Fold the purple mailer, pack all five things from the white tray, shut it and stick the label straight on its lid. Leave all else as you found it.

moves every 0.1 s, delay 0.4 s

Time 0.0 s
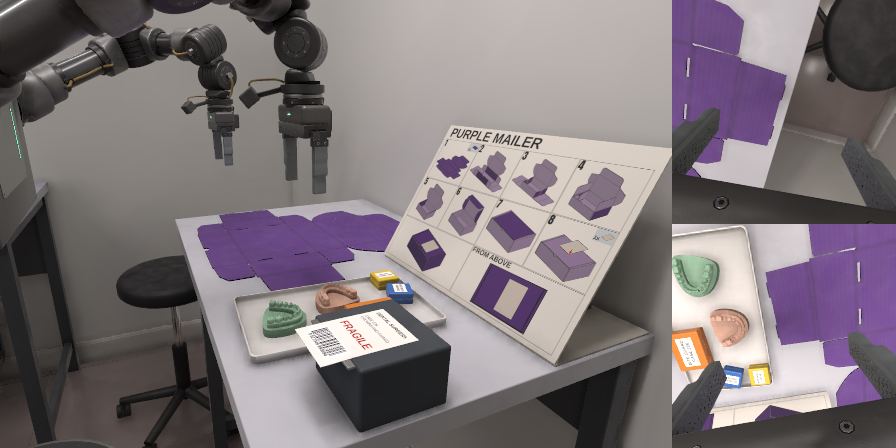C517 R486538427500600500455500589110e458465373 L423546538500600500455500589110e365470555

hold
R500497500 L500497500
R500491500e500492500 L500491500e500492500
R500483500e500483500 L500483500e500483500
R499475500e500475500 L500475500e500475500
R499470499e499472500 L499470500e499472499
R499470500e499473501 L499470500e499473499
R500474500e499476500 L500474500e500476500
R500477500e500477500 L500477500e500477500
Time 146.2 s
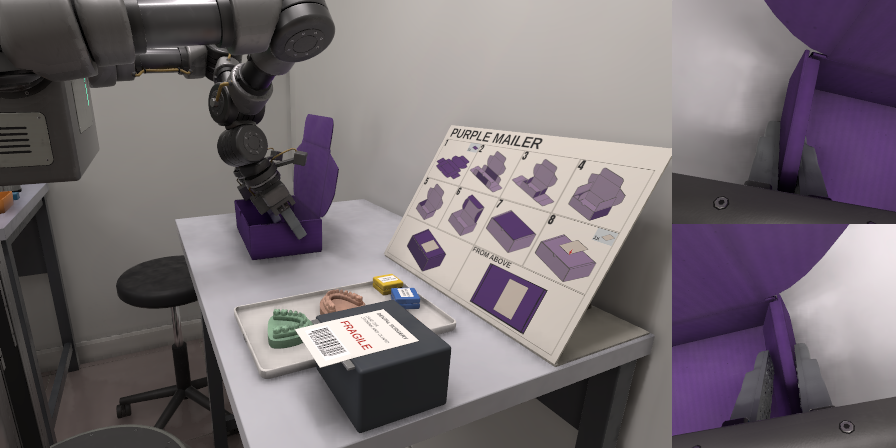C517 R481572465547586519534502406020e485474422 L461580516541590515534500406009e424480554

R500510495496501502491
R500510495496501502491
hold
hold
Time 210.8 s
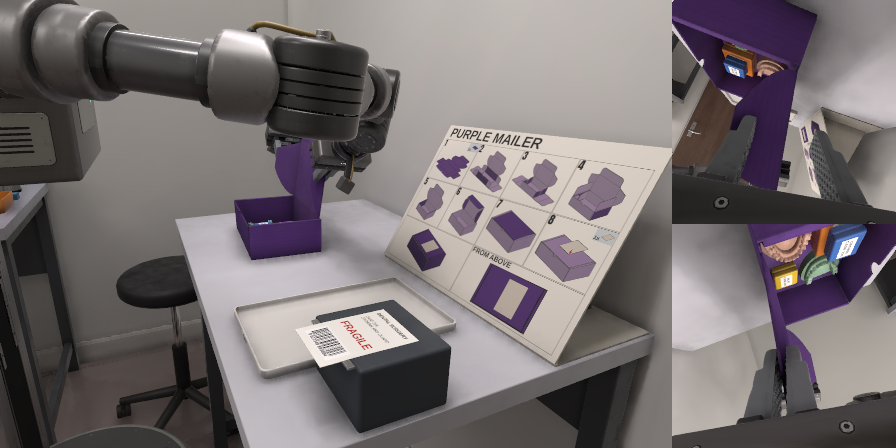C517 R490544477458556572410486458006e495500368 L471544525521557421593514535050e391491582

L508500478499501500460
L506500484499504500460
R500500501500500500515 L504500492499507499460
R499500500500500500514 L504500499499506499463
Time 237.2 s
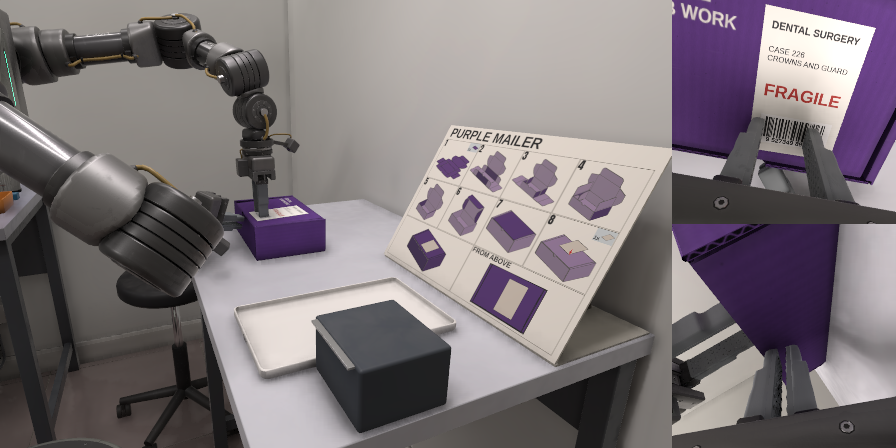C517 R446568475542526587468594487006e452539362 L457565478501600501538500407036e411473512

hold
R495496493 L500491500
R491491483500500501540e499500488 L499479500500500499524
R498484469500498502540e506485471 L497461503503499493500
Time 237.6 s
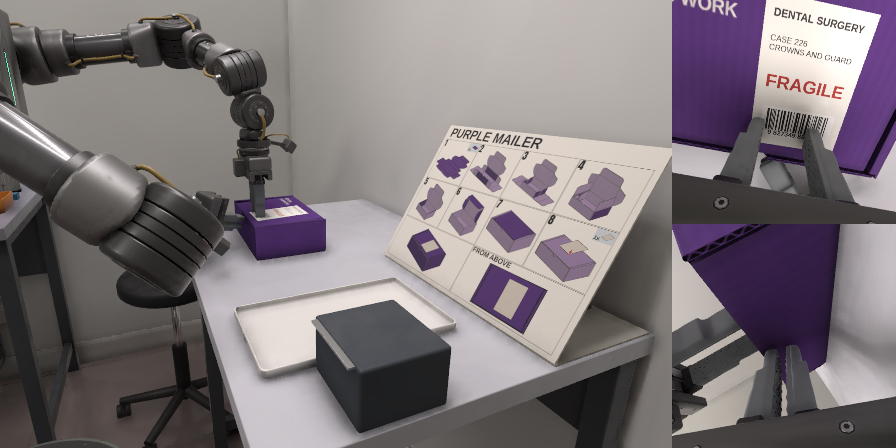C517 R446568475542526587468594487006e452539362 L456565477500600500538500407036e411473512

R511479459501497502540e514466455 L493449506506499486500e483454517
R521476453501495502540e516451443 L489445513508500482500e477445521
R523475451501495503536e512445439 L486447520508500481500e472448523
R524475452501495504500e506443439 L484455526508500481500e472459525
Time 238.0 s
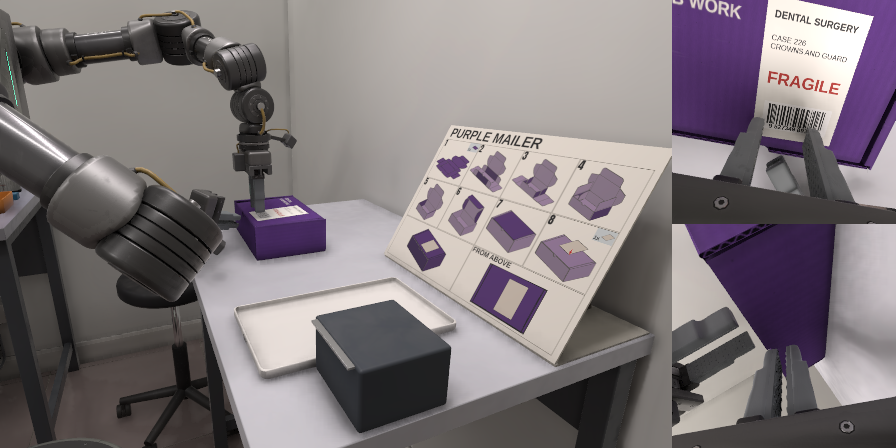C517 R445566472542527587468594487006e452540360 L456560478501600500538500407036e411471513

R522476454501495504500e498446442 L485463526507500482500e474469523
R521478458501495503500e492450446 L490478518505500488500e483481514
R518481463500495503500 L496491508
R513488475500496502500
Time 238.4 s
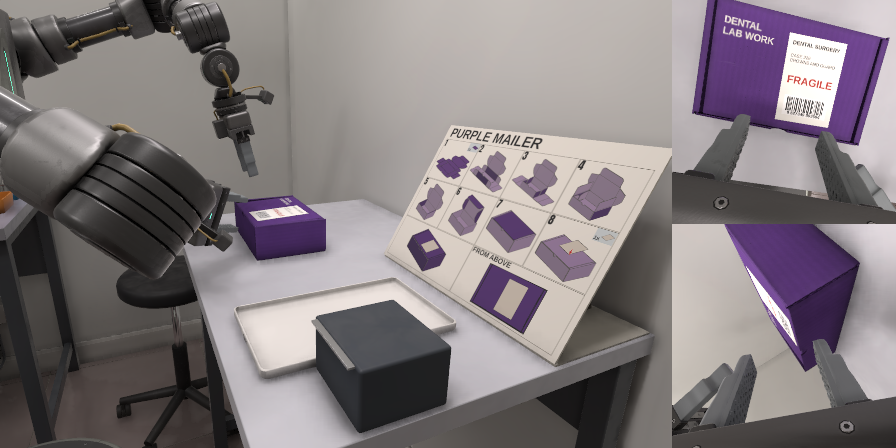C517 R452557454536527589465593486059e457524341 L452540483524597510538500408060e403453520

hold
hold
hold
hold
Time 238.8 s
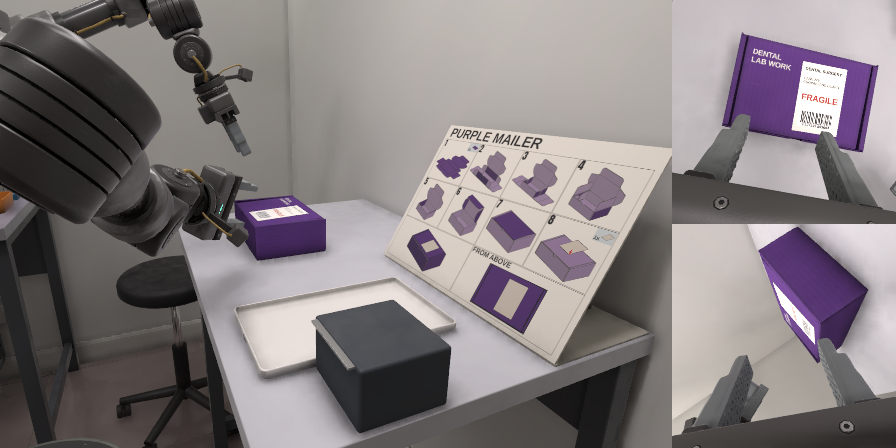C517 R459549438529527592463591485060e455506320 L448532489538591515538500407060e396444526

hold
hold
L501500499
hold
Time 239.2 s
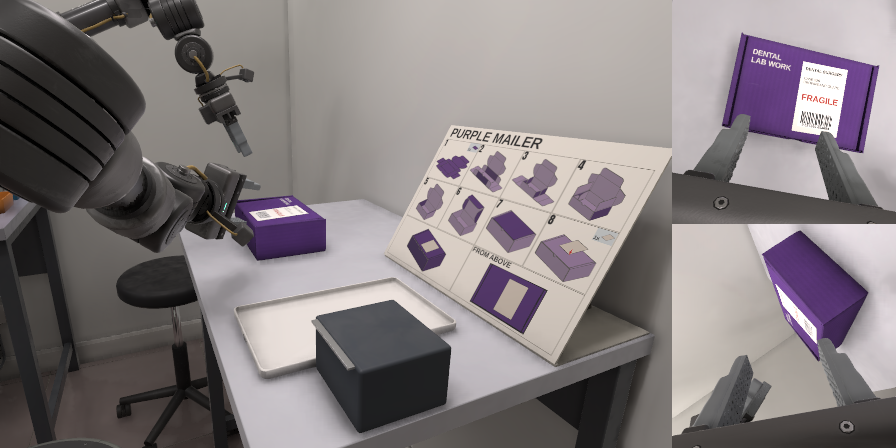C517 R460548437528527592462591484060e453503317 L449533489537592515538500408060e396444526

hold
hold
hold
hold
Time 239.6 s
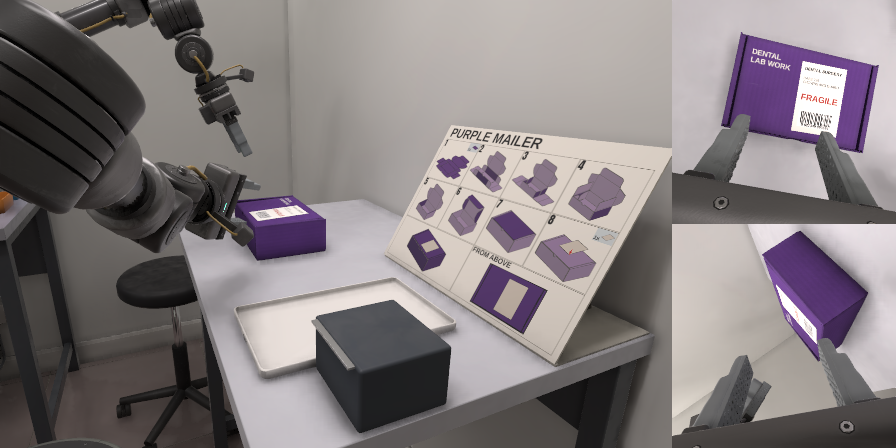C517 R460548437528527592462591484060e453503317 L449533489537592515538500408060e396444526

hold
hold
hold
hold
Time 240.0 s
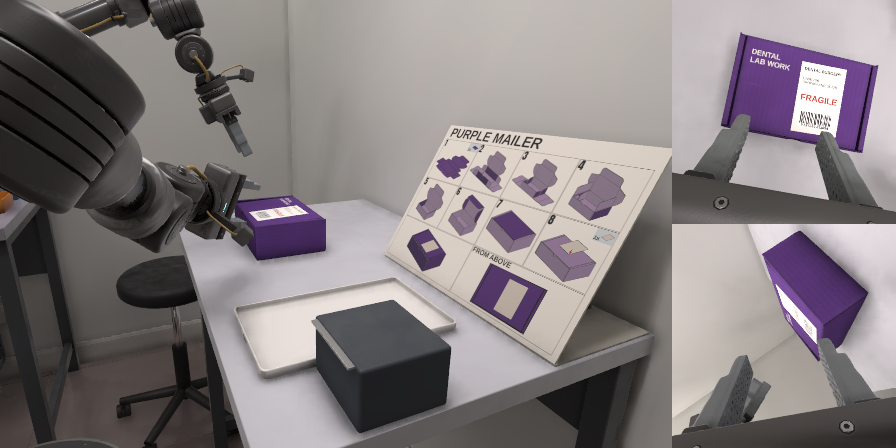C517 R460548437528527592462591484060e453503317 L449533489537592515538500408060e396444526

hold
hold
hold
hold
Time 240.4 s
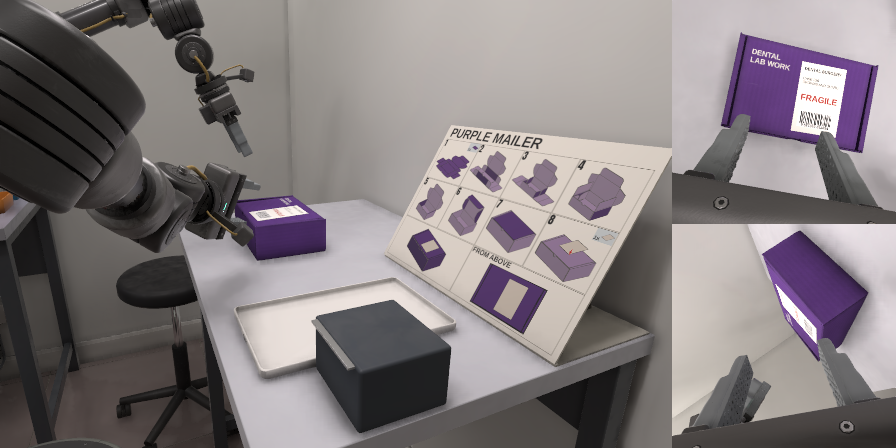C517 R460548437528527592462591484060e453503317 L449533489537592515538500408060e396444526

done
